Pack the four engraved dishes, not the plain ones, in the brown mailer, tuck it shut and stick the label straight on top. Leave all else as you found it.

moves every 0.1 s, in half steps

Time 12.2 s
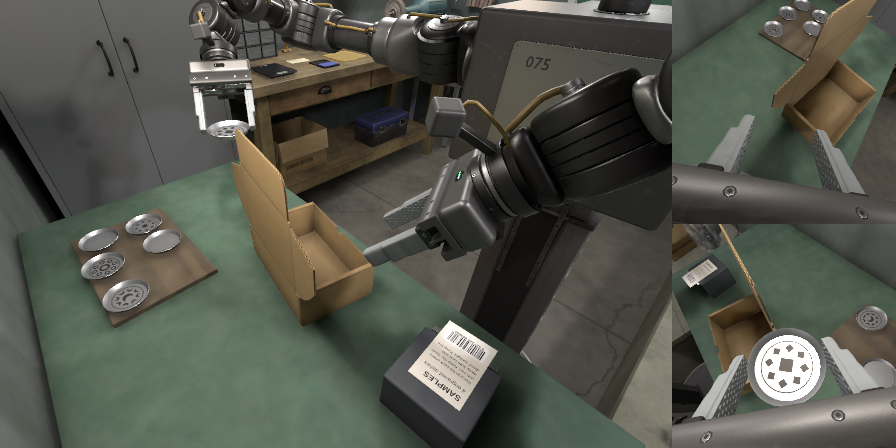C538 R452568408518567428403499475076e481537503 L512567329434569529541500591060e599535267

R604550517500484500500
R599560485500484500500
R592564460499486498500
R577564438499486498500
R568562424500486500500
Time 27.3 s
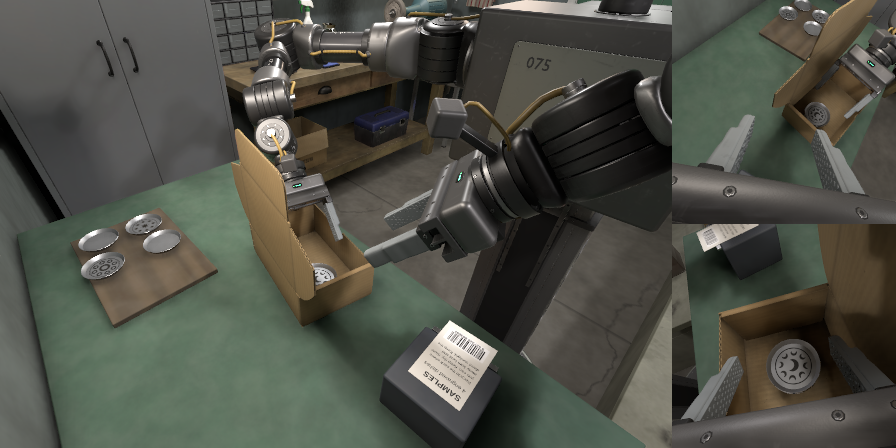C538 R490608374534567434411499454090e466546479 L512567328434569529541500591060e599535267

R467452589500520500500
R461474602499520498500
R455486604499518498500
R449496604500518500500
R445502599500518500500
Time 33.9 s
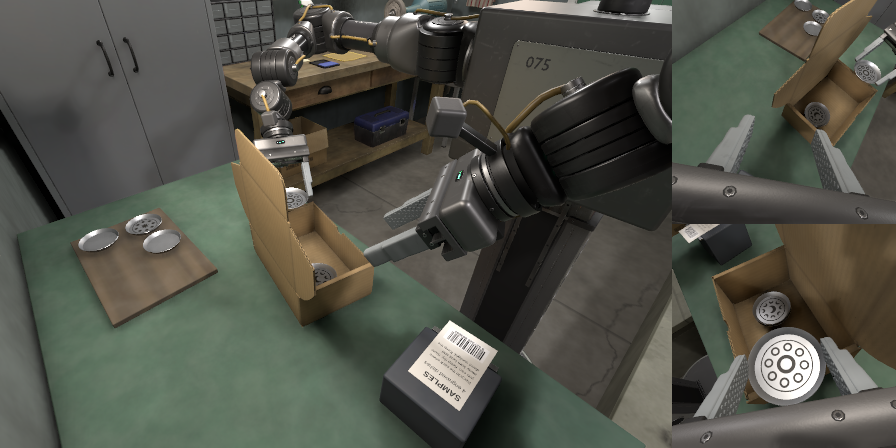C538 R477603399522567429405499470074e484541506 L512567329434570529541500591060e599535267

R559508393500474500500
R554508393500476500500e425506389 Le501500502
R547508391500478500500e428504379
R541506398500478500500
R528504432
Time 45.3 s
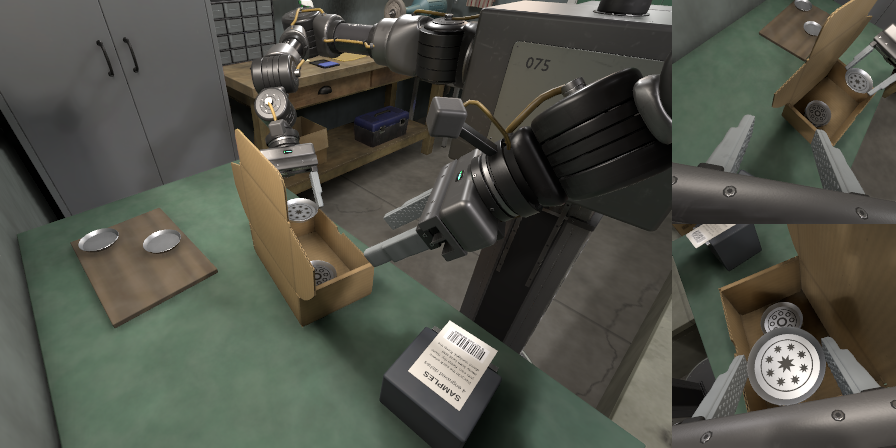C538 R483604390526567431406500465076e480542501 L512567329434569529541500591060e599536267

R548506399499472498500e427500393
R546504398500474500500
R541502404498478501500
R528500437498486501500
hold
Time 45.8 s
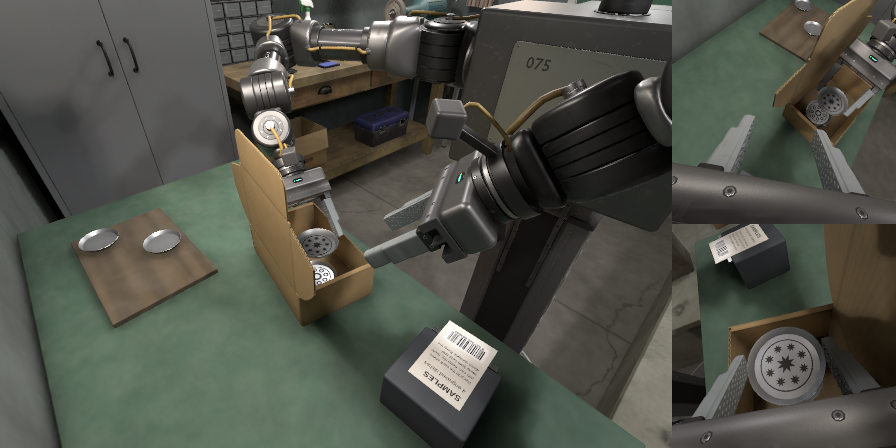C538 R492605369538567436414500448076e465543475 L512567328434569529541500591060e599536267

hold
R500500504500500500500
R501500502
hold
R499520498
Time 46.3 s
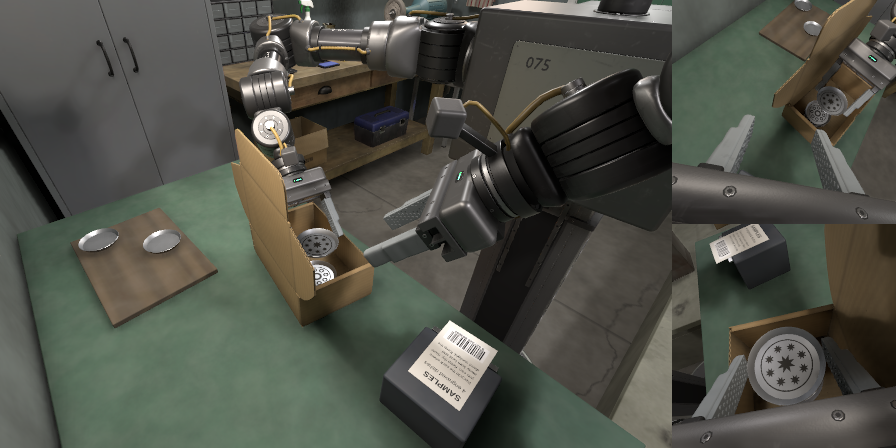C538 R492605369538567436414500448076e465543475 L512567328434569529541500591060e599536267

R497558499
R496582501
R496580500
R496560500
R500534500
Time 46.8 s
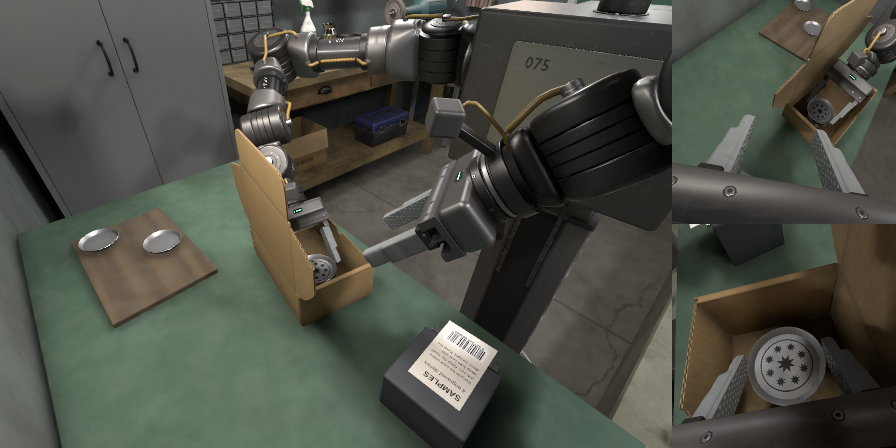C538 R491622369539567436414500448076e464550471 L512567328434570529541500591060e599536267

R502514499500500500514
hold
hold
hold
hold
hold
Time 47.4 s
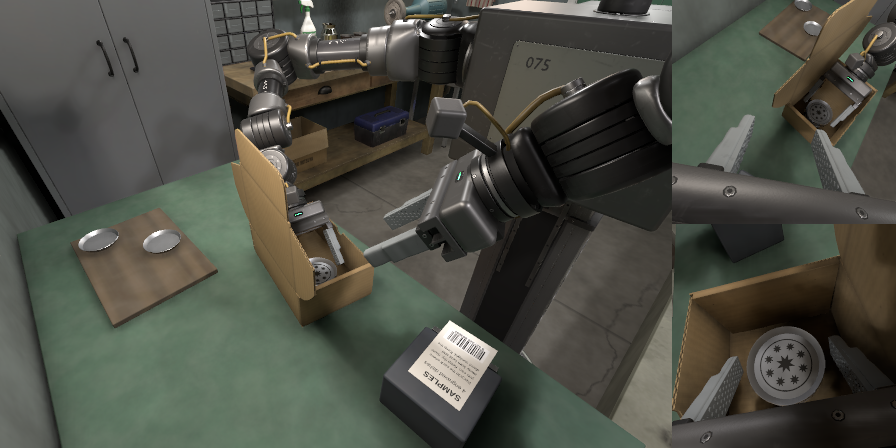C538 R491623369539567437414500448090e464551471 L512567329434569529541500591060e599536267

hold
hold
R500462500500500500470
R500422504e503460520
R499404526
R497412550
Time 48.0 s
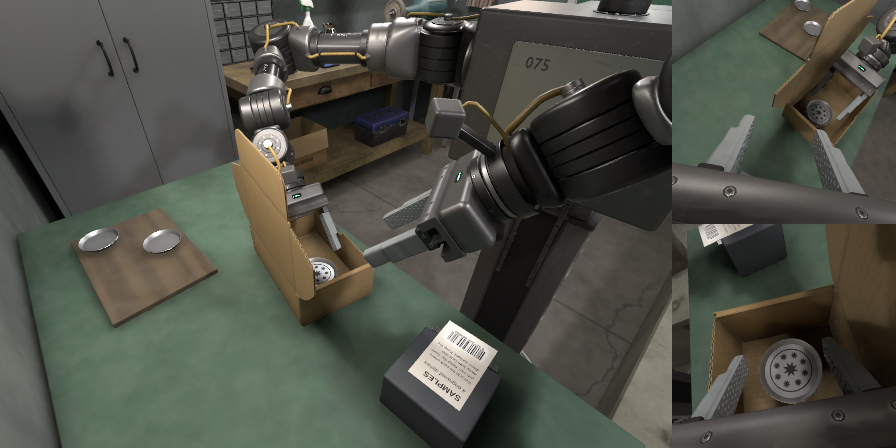C538 R491611370539567436414500448070e465545475 L512567328434569529541500591060e599536267

R481418564
R466430564
R470456541
R487484516
hold
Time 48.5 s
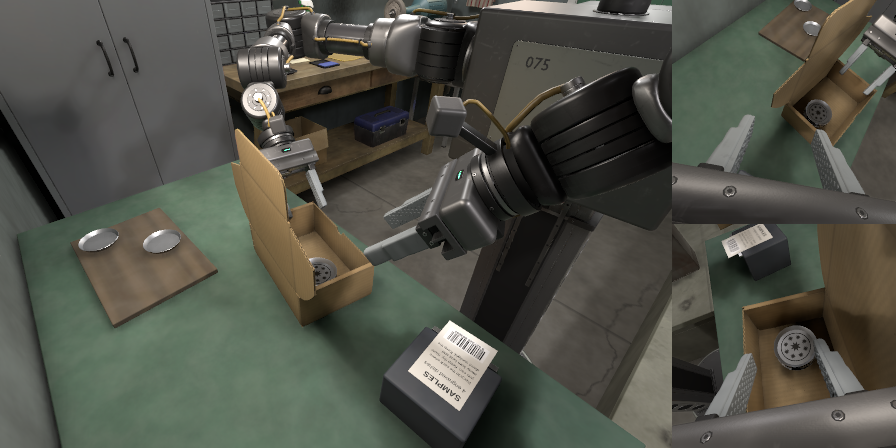C538 R486597383539567436414500448060e471540488 L512567329434569529541500591060e599536267

hold
hold
B496500500
B486500500
B471500500
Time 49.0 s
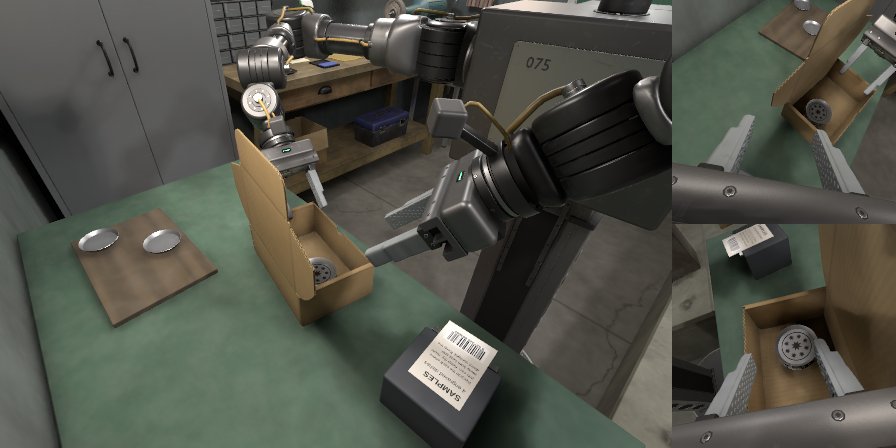C538 R487597383539567437415501448060e472540490 L513567329434570529541500591060e601536269

B456500500
R509494507 B446500499
B440500499
B440500500
B444500500
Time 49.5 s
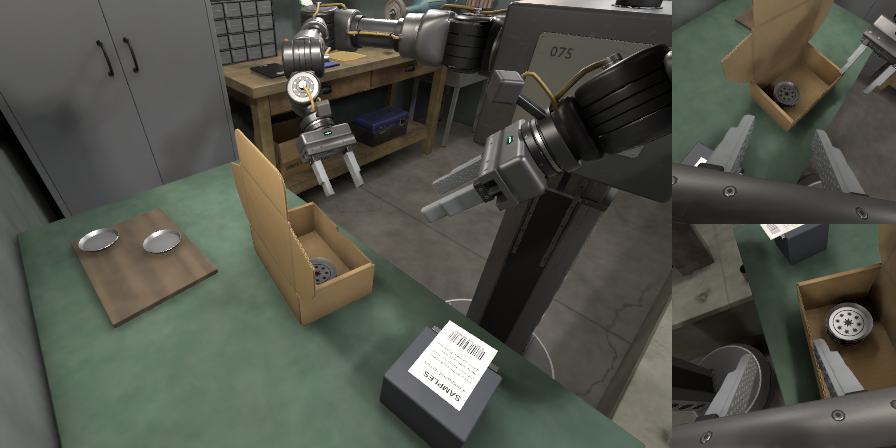C538 R507597403539567436415500448060e491540509 L533567350434569529541500591060e620536288

B453500500
B465500500
B480500500
hold
hold
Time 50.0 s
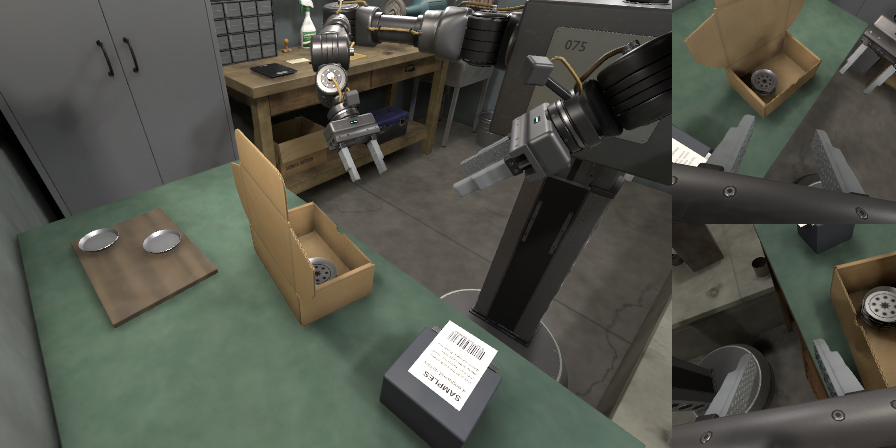C538 R518597415538567436414500448060e502540520 L545566361434569529541501591060e631536300

hold
hold
hold
hold
hold
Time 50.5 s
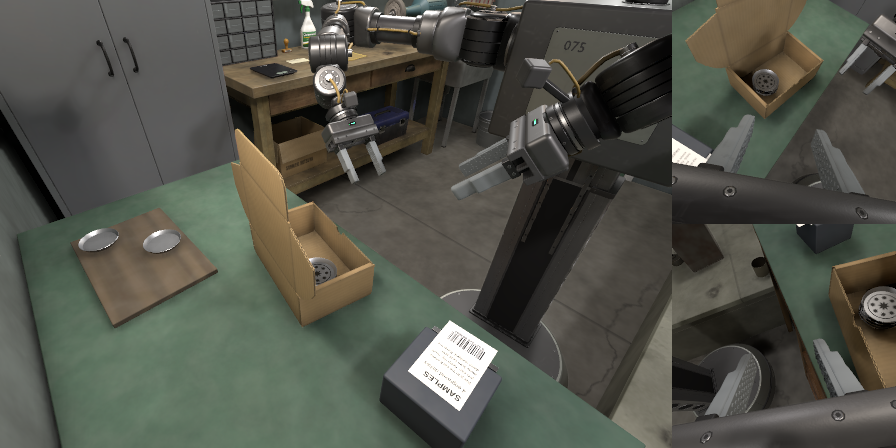C538 R518597414539567437415500448060e502540520 L544567361434569529541500591060e631536299

hold
hold
hold
R461480497508502510484 L472508481491512499500
R416464492518502519500 L438518459482524496500
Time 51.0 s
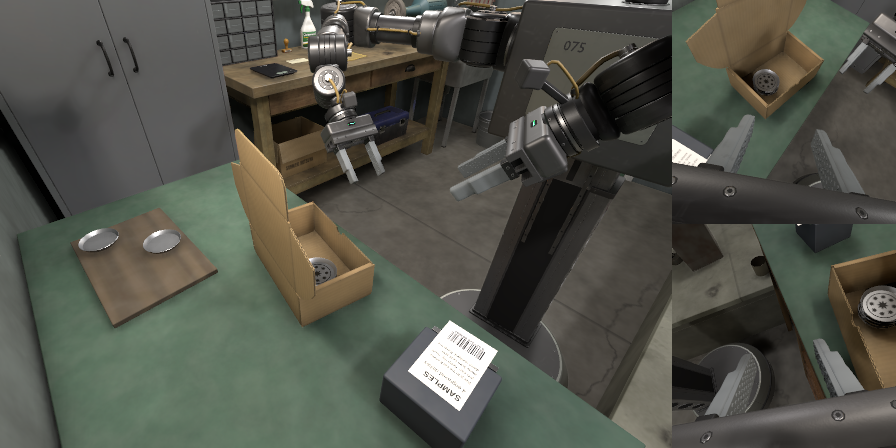C538 R515596414537569438414499448060e502539519 L542567359435570529543502590060e630536300

R389454488523502523500 L418524445475532496500
R385456489526504525500 L417524443475532496500
R388454492525504527500 L422524444475532496500
R391452493525504527500 L423522447475532496500
R392454491524502525500e484432421 L423520447473532497500
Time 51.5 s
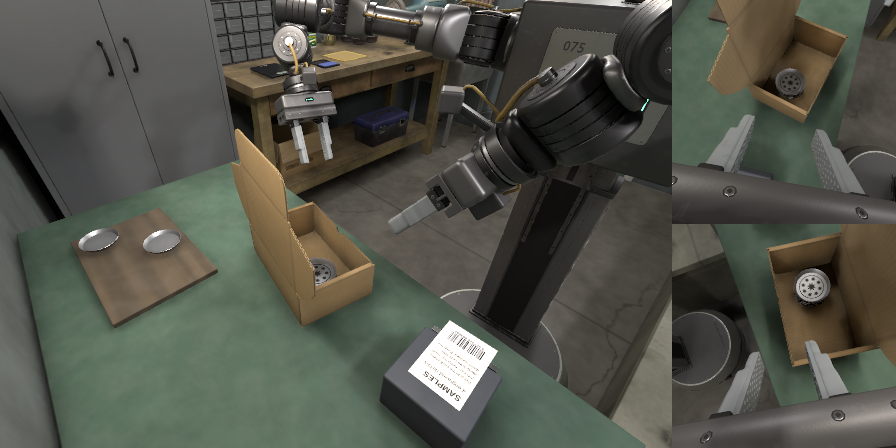C538 R488585412519586452414492450044e495529503 L522574345447579531566517573060e617530309

R391458489524502525500e492416415 L421522446475530496500
R400464490522504524500e501416423 L429522452478526498500e422456595
R414470491518504521500e506426430 L440520458480522499500e425466604
R419472494518502519500e507440427 L450512463483520500500e428482612
R407476491518502521500 L468500478487512500500e449496583
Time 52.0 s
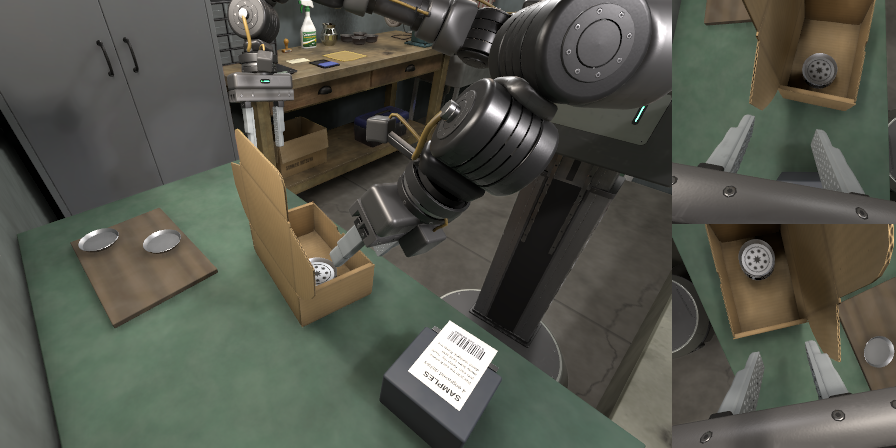C538 R464576409502595468415485449044e495511484 L505579334455585528581526552060e598521334

R400482488520504520500
R429490488514502516500
L500502496
hold
hold
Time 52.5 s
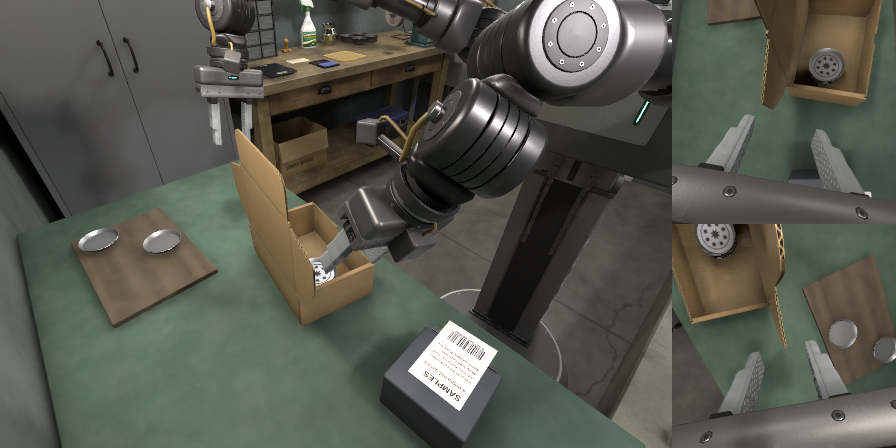C538 R450574407492597477416481449044e496506470 L504579332456586526582528550060e595521339

hold
hold
R499500496
R500500496 L502502495
R499500498
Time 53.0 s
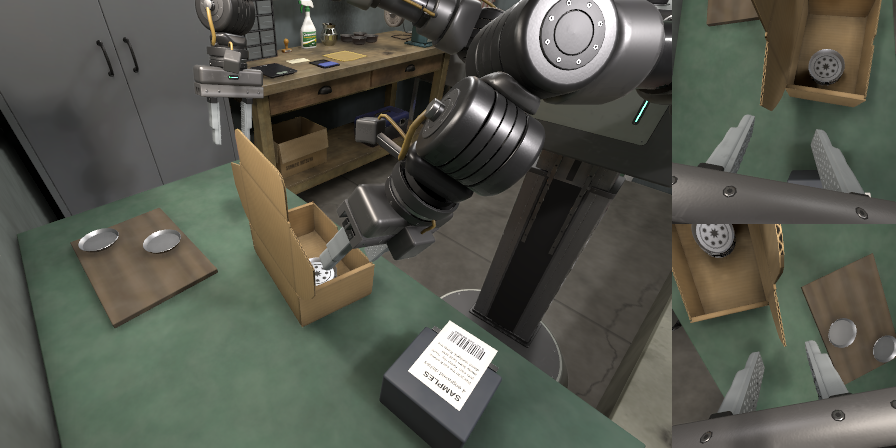C538 R450574407492597477416481449044e496506470 L503579332456586526582528550060e595521339

L501500497
R500500500
hold
hold
R502530493507502489500 L497506503
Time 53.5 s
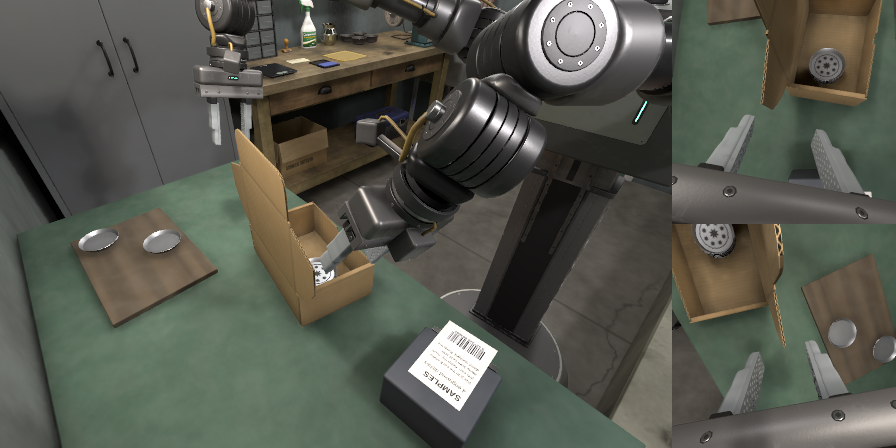C538 R450574407492597477416481449044e496506469 L503579332456586526582528550060e595521339

R500562489511502479500 L494514507
R498574484515500477500e504528401 L490520508e498510501
R496562484512500481500 L489520504502500499500e499506498
R500538489 L494514507e498506501
R501520497 L498506507e496506501
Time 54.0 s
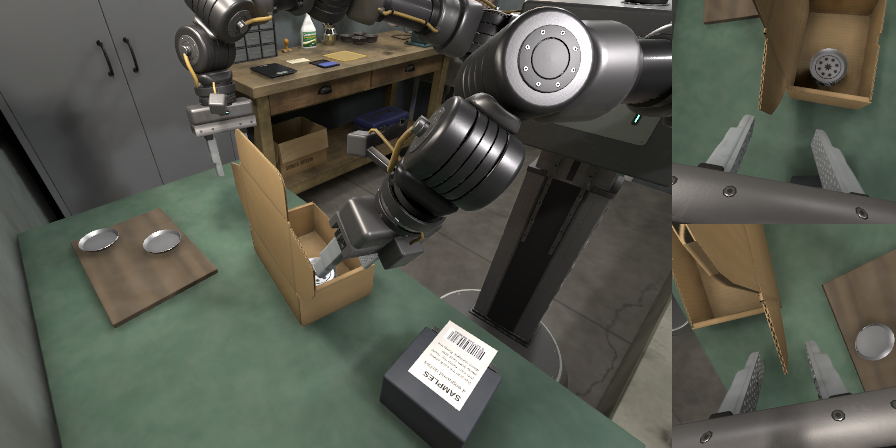C538 R449588404508599486414500449044e497513449 L501583333456586527582527550060e594523340

R501506502500500500500 L500502506e498504501
Le496504501
hold
R499502498500500500460
R500500500500500500460
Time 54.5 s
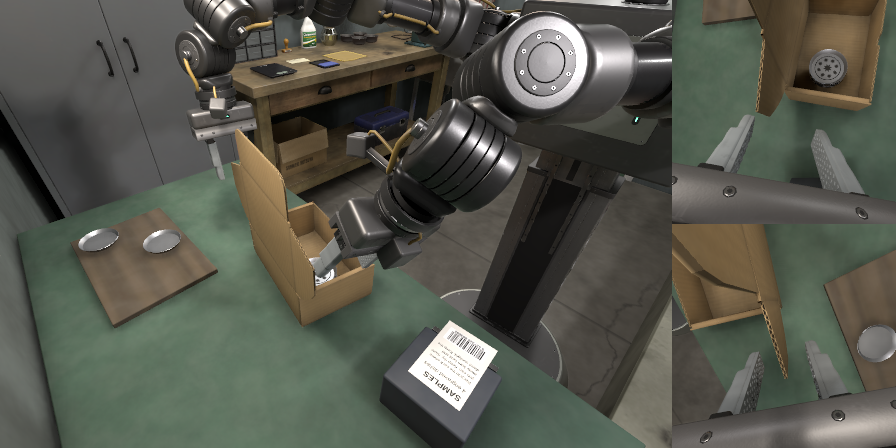C538 R449589404508599486414500449044e497514448 L501583334456586526582527550060e594524340

R501498502500500500460
hold
hold
hold
R502500499500500500464
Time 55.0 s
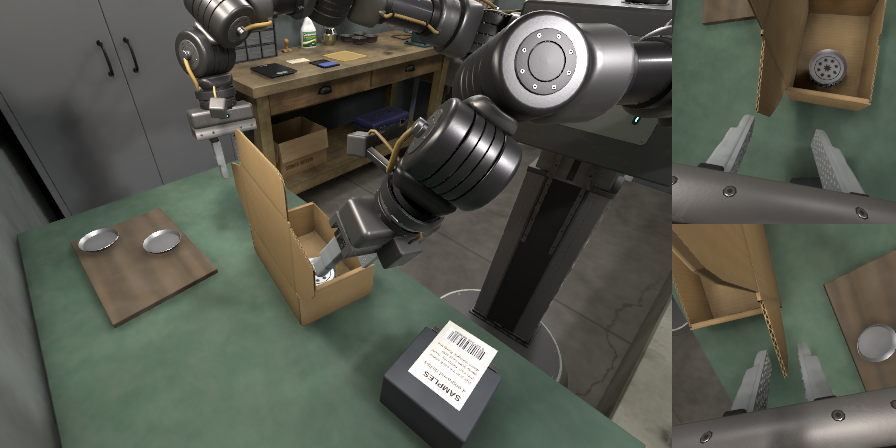C538 R449589404508599486414500449021e497514448 L501583334456586526582527550060e594524340

hold
hold
hold
R503502501499500503500 L500502500
R512504509494500513500 L495512504
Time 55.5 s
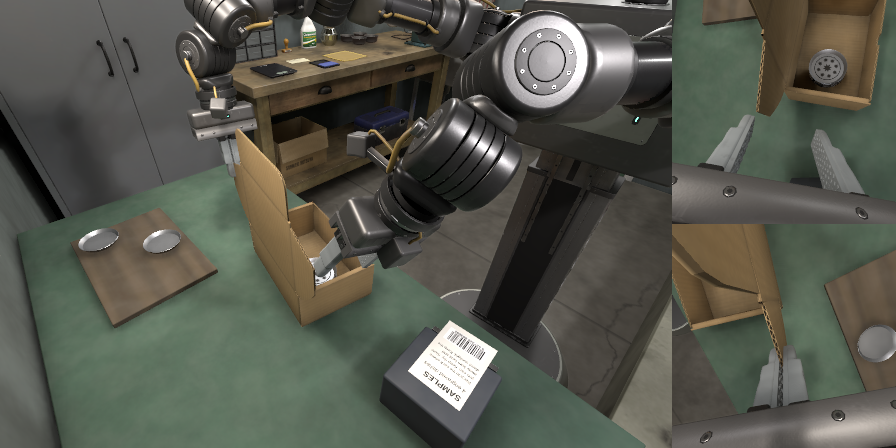C538 R450589404508599486414499449002e496514449 L501583334456586526582527550060e594524340

R520504514486500524500e474506639 L486526509500500500476e493518509
R524506519480500533500 L474548516
R521506518479500531500 L465562519500500500460e477554536
R516504509483504519500 L474552516501496502460e488538519
R511504502491508505500 L491526505503490503461e505506485
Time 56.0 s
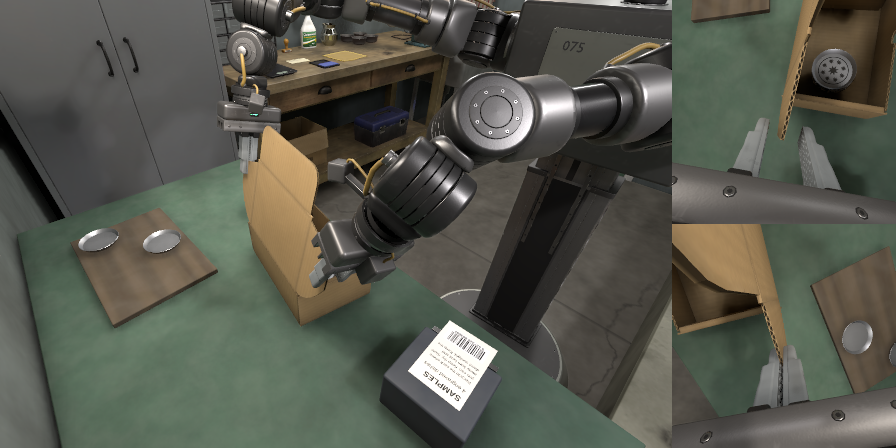C538 R454590408485595474417473452002e493516480 L496594338456586526582527550025e590533346

R513502500492520496500 L508510504506478504500e526484448
R518504502490532495500 L515506507508468505500e542482423
R519504506487538494500 L517502513508462505500
R519506506487538494500 L514502516510462505500
R518506504487538494500 L513504517511462507500
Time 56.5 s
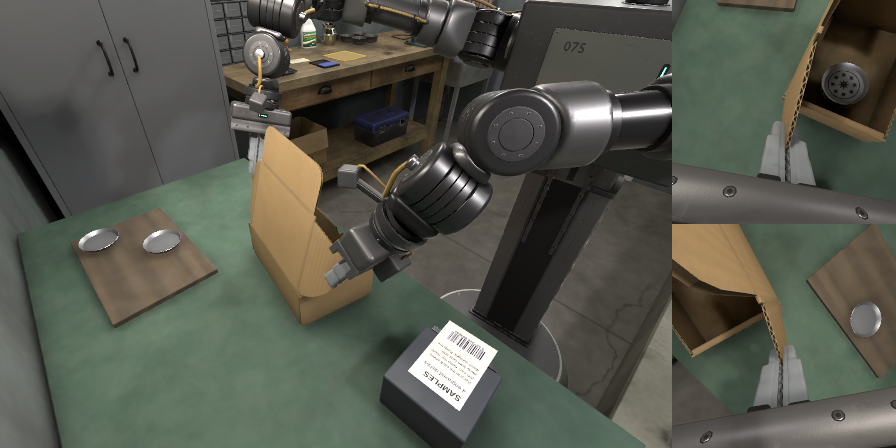C538 R458591409481594472406474477002e493519485 L498596340446582518564527572002e598530330

R520506501490538495500 L513504519511462507500
R521504499490538495500 L511504519511462507500
R521506499489540493500 L509504520511462507500
R519506499489540493500 L508504521511460507500
R518506498488538496500 L506504521511460507500
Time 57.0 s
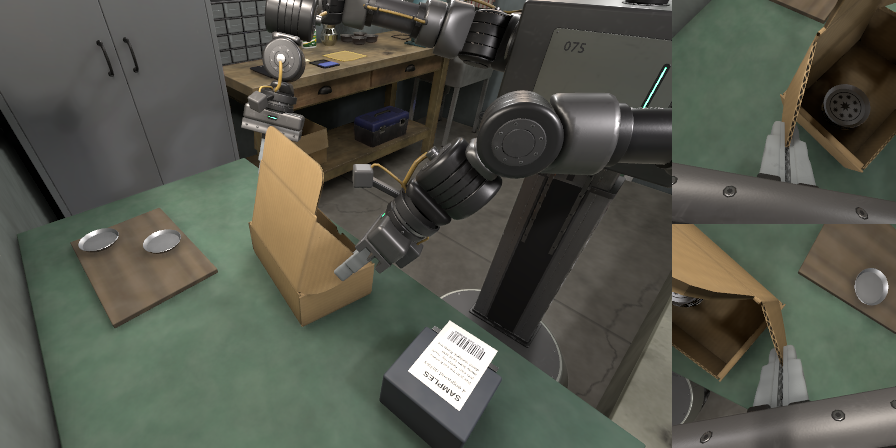C538 R463592409476593471403478513002e493521488 L501597345438578504534523591002e603534323

R519506495490538495500 L503504520511462507500
R519506495490538495500 L504506522511462507500
R519506493490538495500 L502504523511462507500
R518504491490538495500 L500502523511462507500
R517504489490540495500 L498502524511462507500
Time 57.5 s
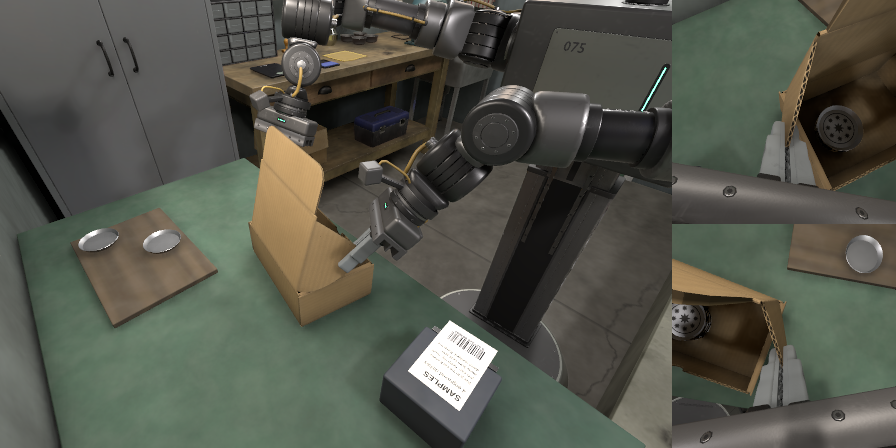C538 R468593408470591472413485546002e492522486 L502598350434574488500515599002e600538326

R517504489490540495500 L498502522511462507500
R517506487490538495500e499494479 L496502523511462507500
R516506486490538495500e499490475 L495502521511462507500
R516504486490538495500e502480470 L493502522511462507500
R513504484490538495500e503476467 L493502522511462507500
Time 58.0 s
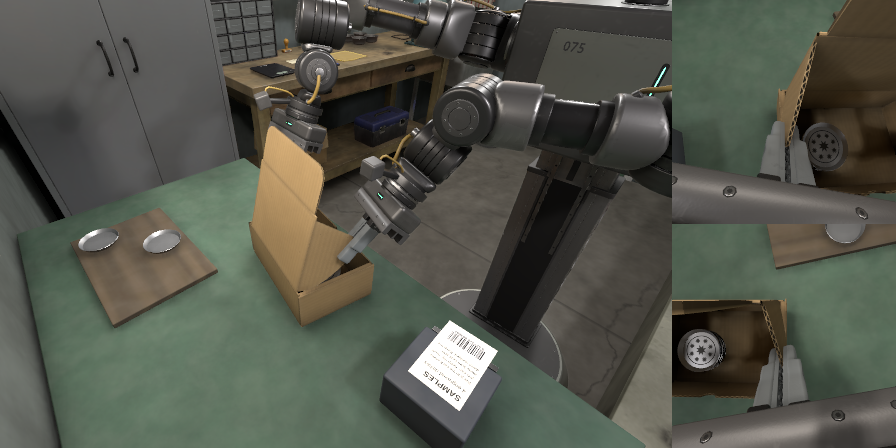C538 R472594405465590475434495575002e492520481 L501599355437572472466506594002e594541337

R511502483490538495500 L491500522511462507500
R512504485489536498500 L490502521510464509500
R513514495485524512500e500500487 L497510516498478518500
R517526505482508526500 L507520512487494528500
R519532510481500535500 L514528510480502533500
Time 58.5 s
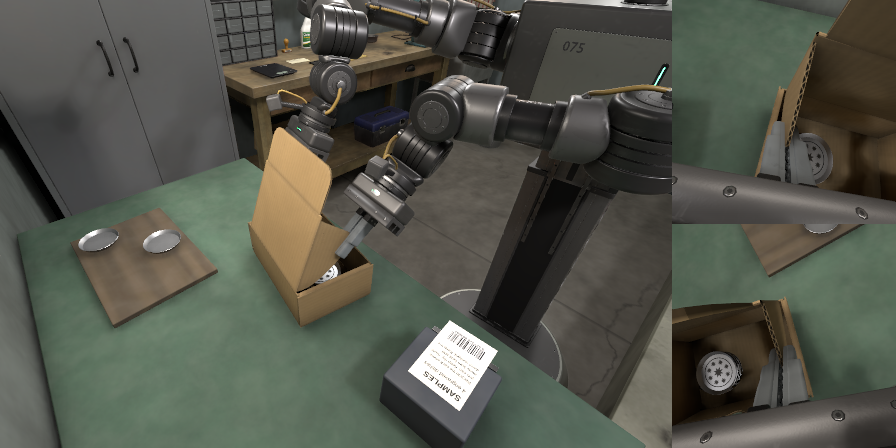C538 R475596403455585473453503588002e492518477 L500601359436564458444498583002e590545345

R519534510483498536500 L514528508480504533500
R514538510483496536500 L511530507480504533500
R512536509485496533500 L508530505479504531500
R507526506490498521500 L507520506486504520500
R503512503497498510500
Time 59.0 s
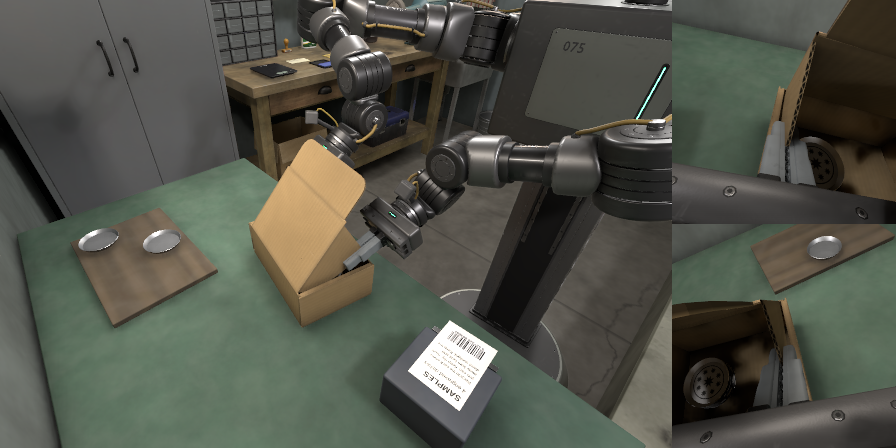C538 R479603405435565461451503587002e491528475 L503608360422538451446498584002e592552343

hold
hold
hold
R497502499503500501524
hold
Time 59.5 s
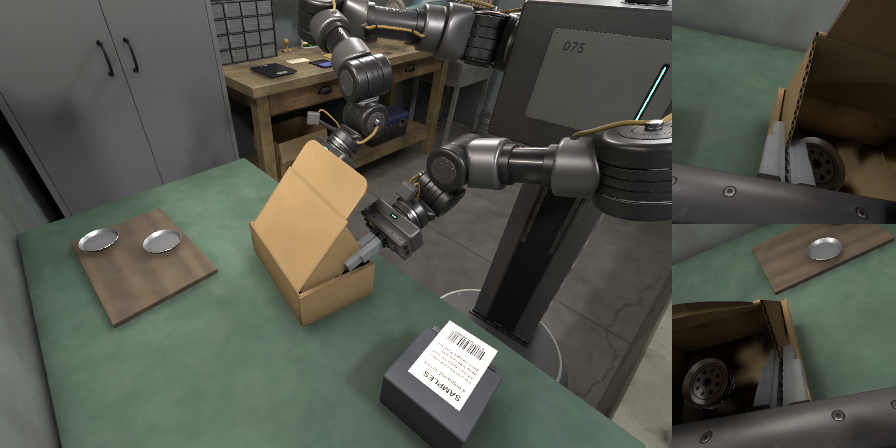C538 R479604405434564461450502587002e491528476 L503608360422538451446498584002e592552343

hold
hold
hold
R500500500500500500500
R513488506500498500504
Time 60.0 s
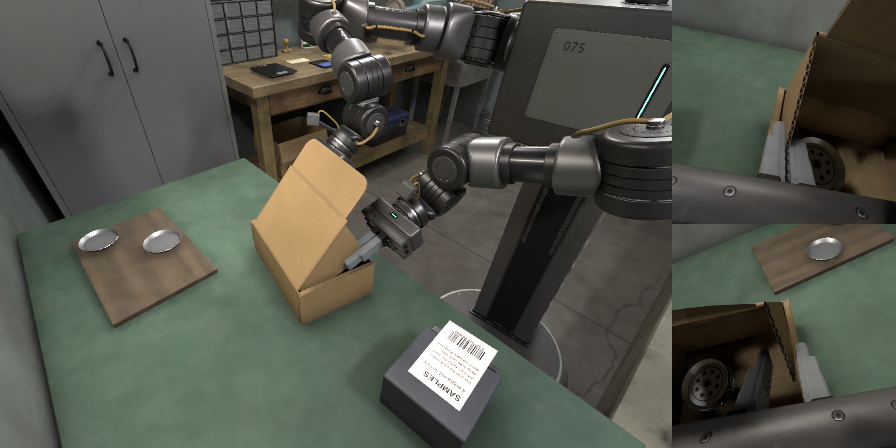C538 R479604405434565461450502587030e491528475 L503608360421538452447498585002e592552343

R534468517502494499500e507456489
R541452532507486502514e509446518
R533448543511476502500e511466577
R515456552515470501500
R496464553515466499500
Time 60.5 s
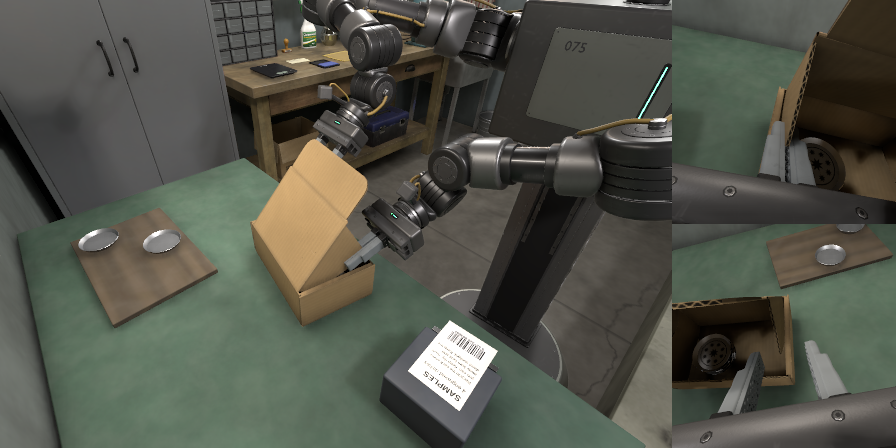C538 R486593414441568455436495576044e493521488 L503608360421538452447498585002e592552343

R485466546515464501500
R483464536515464501500
R486458520516462503536
R488454509517462500500
R489452500517462500500
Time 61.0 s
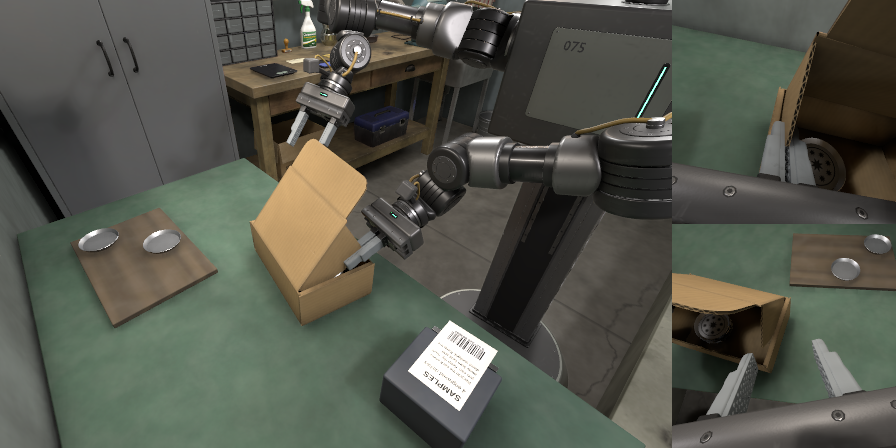C538 R482583421457574449415486551065e501528516 L503608360421538452447499585002e592552343

R488448491517464500500
R488446485516464503500
R489446481516464503500
R490448478515464501500
R493452475517464500500e493458469
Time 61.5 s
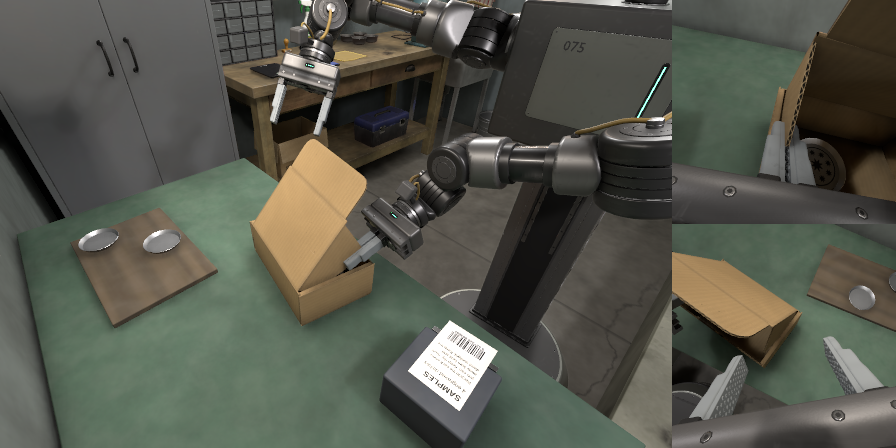C538 R479570417473581448404480519080e501522514 L503608360421538452447498585002e592552343

R497460469517464500500
R499468462516464503500
R503480450516464503500
R510492439516464503500
R515502431517464500500
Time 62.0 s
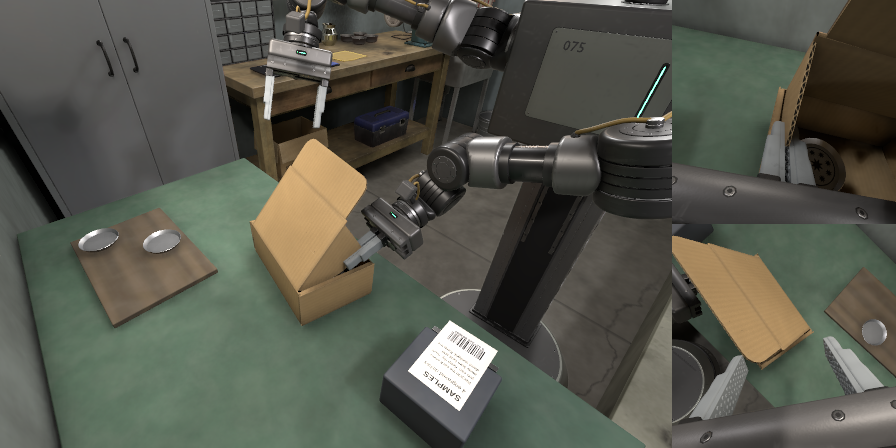C538 R480564405488588454404478484080e498511499 L503608360421538452447498585002e592552343

R517510425517464500500
R519512423515464501500
R519512423515464501500e501470397
R523516428513468501500e505474402
R529526438511476502500
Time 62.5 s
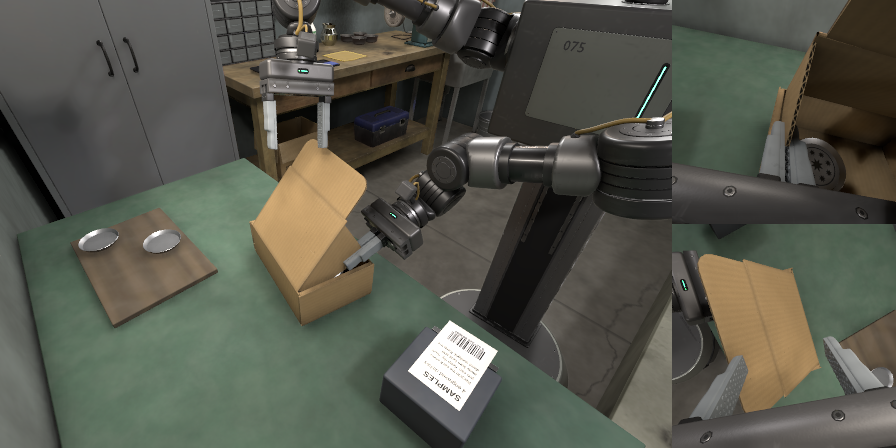C538 R484568386500594465413482454080e497504473 L503608360421538452447499585002e592552343

R537536455507484502500
R538542471
R534548488
R528556500
R517562505
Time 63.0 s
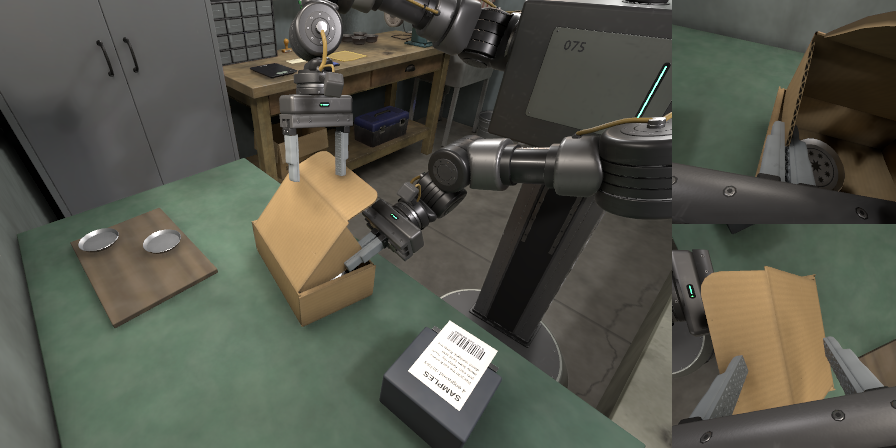C538 R493579382501594467416483449080e496508465 L503608360421537452447497585002e592551343

R504566500496502501500
R494564496496502506462
R486560490493502511500
R481552488492500514500
R476538487491500512500
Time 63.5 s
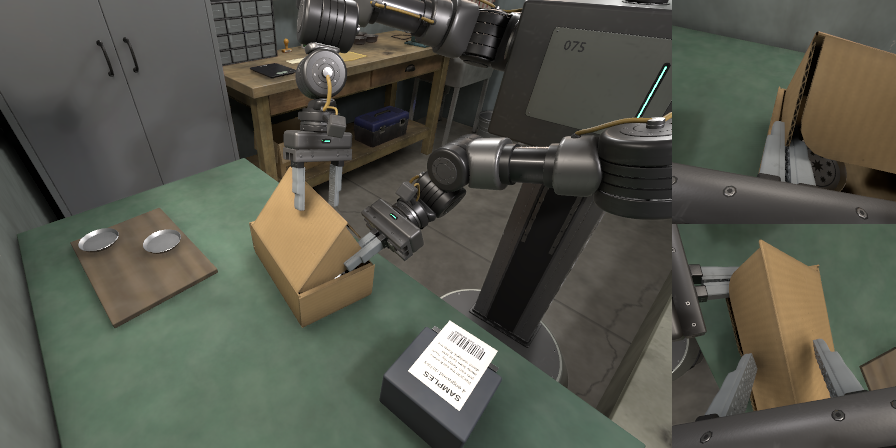C538 R491593380495593464417476449053e493516465 L503608359422538451447499585002e592551343

R479524490493502509500
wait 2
R498504501500500500500
R498504501
hold
L501498502503502501522
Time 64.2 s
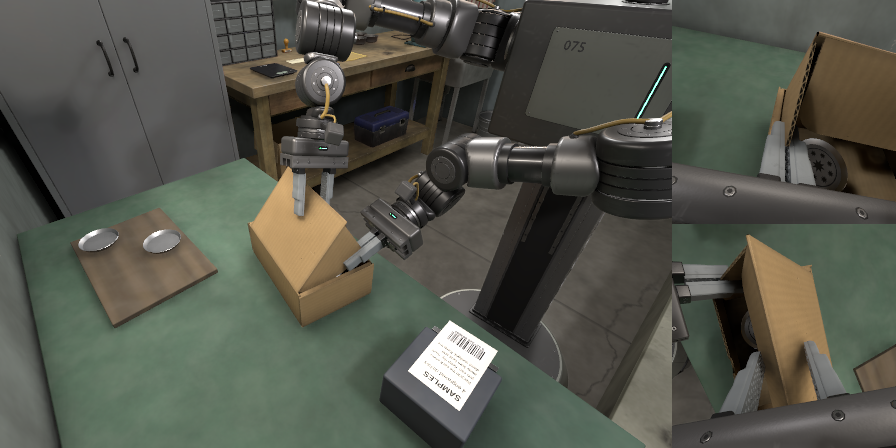C538 R489595379493592461418472450042e493518466 L503608360422538451446499584002e591552344

L501498504
L507496506503504501500
L522488513504514494500
R498506501499502503500 L540480522508524486500
R506516504492502514500 L554474525510530481500
